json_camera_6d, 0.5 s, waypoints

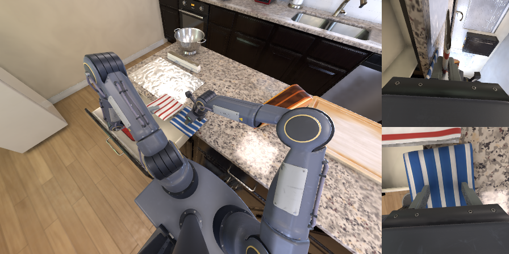R 1 -48 718, -29 25 93, 67 -63 38, 68. L -190 -103 719, 86 -36 37, 9 -60 -80, 11. Camera 1536, 0 -51 -86
{"right": {"position": [0.001, -0.048, 0.718], "rotation": [-0.682, -0.731, -0.013, 0.673, -0.635, 0.379], "gripper": 0.068}, "left": {"position": [-0.190, -0.103, 0.719], "rotation": [-0.506, -0.718, 0.479, 0.090, -0.596, -0.798], "gripper": 0.011}}

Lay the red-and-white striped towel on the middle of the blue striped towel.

{"right": {"position": [-0.022, -0.057, 0.727], "rotation": [-0.679, -0.734, -0.017, 0.674, -0.632, 0.381], "gripper": 0.068}, "left": {"position": [-0.189, -0.104, 0.720], "rotation": [-0.505, -0.718, 0.479, 0.088, -0.595, -0.799], "gripper": 0.000}}
